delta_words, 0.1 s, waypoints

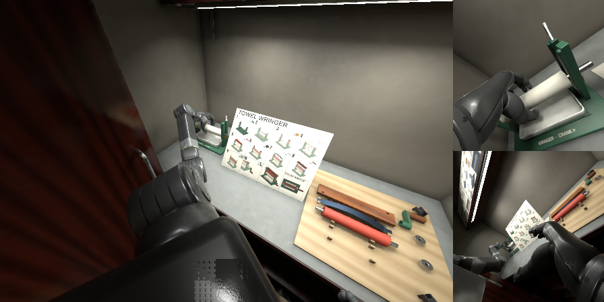R 197 407 -10, -68 -6 73, 73 -3 68, 96, tips 15 -12 123, 21 106 124, 4 106 125, -13 107 122, -28 104 102. L -102 490 765, 15 96 22, -52 27 -81, 51, tips 15 -14 124, 24 -80 126, 7 -80 125, -10 -42 59, -22 -40 54. Base. Head 63 41. Camera 589, 0 66 75, 100 0 0

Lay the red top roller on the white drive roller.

R right 1 tipaway 0 L up 26 near 1 tipaway 0 close 2t500499500i500502500m500501500r500501505l501501505 B500500500 E497500
